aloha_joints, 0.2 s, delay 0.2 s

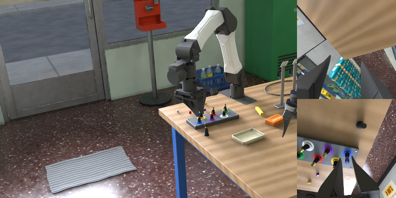R joints 19 18 98 66 90 91, 369 -148 60, -2 -1 -100, 95 30 -3, 25. L joints -12 -14 119 50 79 26, 338 306 124, 45 -10 -89, -49 80 -34, 75. Camera 1158 1034 700, -41 -84 -37, -88 47 -9
[-0.202, -0.248, 2.079, 0.866, 1.384, 0.453, 1.00, 0.333, 0.307, 1.713, 1.146, 1.577, 1.595, 0.34]

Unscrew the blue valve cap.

[-0.202, -0.248, 2.079, 0.866, 1.384, 0.453, 1.00, 0.332, 0.254, 1.780, 1.129, 1.575, 1.934, 0.10]
